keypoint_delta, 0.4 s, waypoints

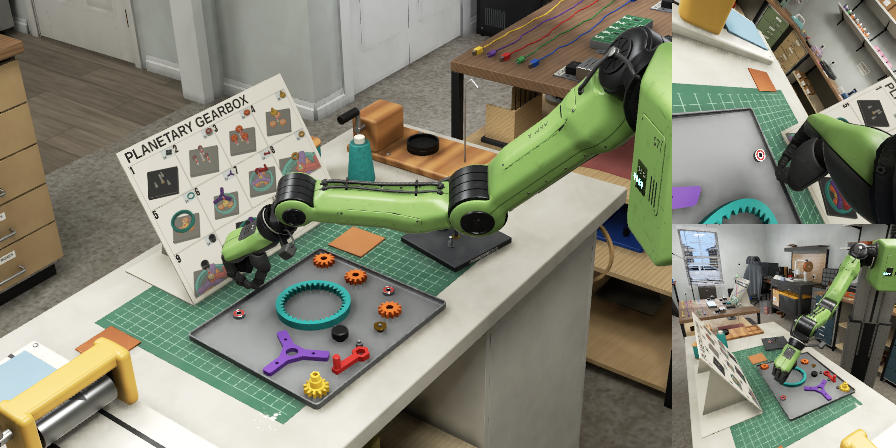R -206 997 1468, 5 97 24, -98 0 20, 0, tips 16 42 122, 17 53 123, 6 44 72, -10 40 63. Base. Camera 1060, -3 52 86, 100 6 0

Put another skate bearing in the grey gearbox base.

R479515486499498510489498506t499491503i499508503m500500501r500500503 B500500500
